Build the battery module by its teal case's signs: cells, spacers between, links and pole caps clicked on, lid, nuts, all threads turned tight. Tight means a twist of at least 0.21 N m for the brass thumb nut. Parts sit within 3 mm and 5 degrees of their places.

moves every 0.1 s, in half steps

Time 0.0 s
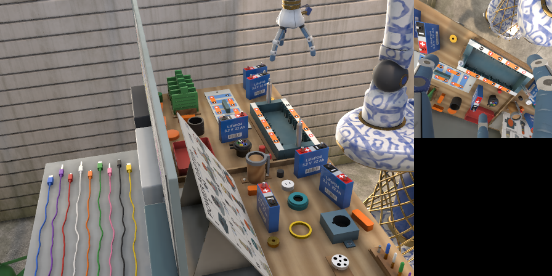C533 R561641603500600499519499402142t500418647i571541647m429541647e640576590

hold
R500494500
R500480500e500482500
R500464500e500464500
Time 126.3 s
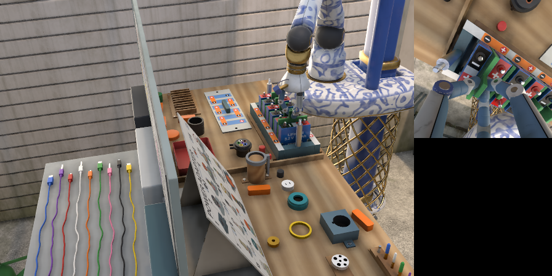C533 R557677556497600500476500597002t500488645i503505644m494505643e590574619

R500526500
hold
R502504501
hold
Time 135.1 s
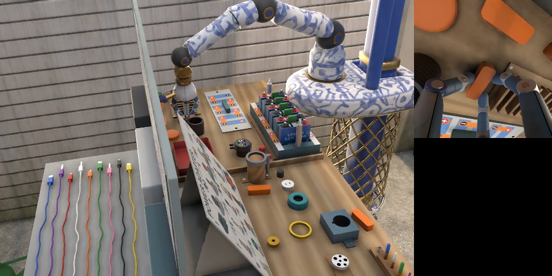C533 R466702605498599512487488598031t500476647i520512647m479512647e539610622

Rm504497500
Rm504497500
Rm505497500
Rm505497499
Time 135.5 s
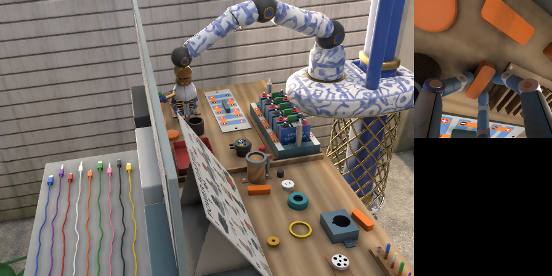C533 R466702605498599512486488598030t500475647i521512646m483511647e539610622

Rt500502500i499499500m502498499
Rt500506498i495497498m504496497
hold
Rm504496498
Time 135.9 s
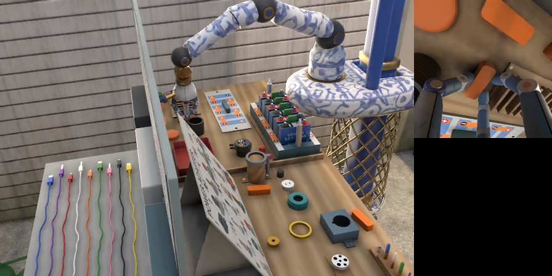C533 R466702605498599512486488598027t500476647i519511646m485510646e539610622

Ri498498499
hold
hold
R504482500500498500500
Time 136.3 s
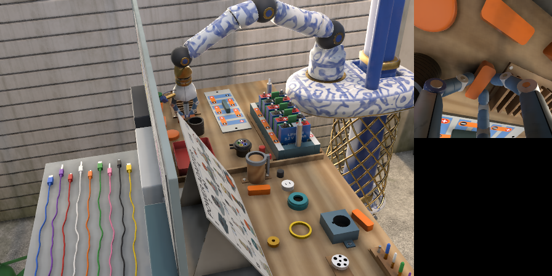C533 R466702605498599512486488598026t500476647i518511645m485510647e539610622

R513464498500496500500
R542450493498484499500
R574446487497468496500
R601444483497452496500i499497500m503495498
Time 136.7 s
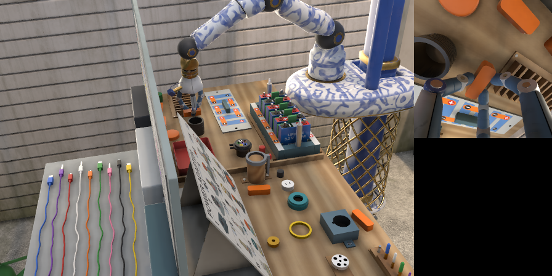C533 R475693604498599511475489596026t500476647i518511645m485510647e546599623

R616446481498442495500
R624448479498436495500
R624450479498434495500
R624450479498434495500
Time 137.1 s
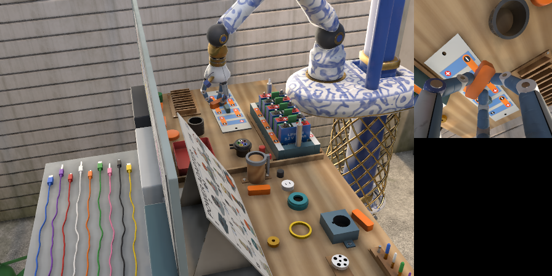C533 R500683600495600508435491576026t500476647i519510646m485510646e564580629

R626452478498434495500
R626454478498432495500
R626456479497434496500
R626460478497434496500
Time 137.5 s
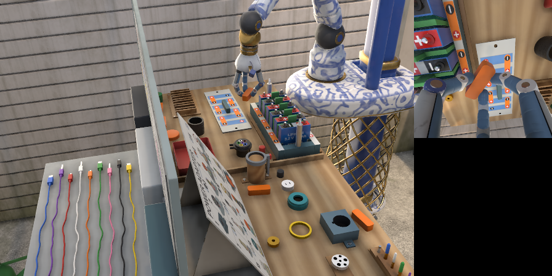C533 R526673595494600504407493537026t500475647i519510646m485510646e583569637

R626464478499434497500
R621474479501436498500
R611486481501440498500
R580504485499454497500
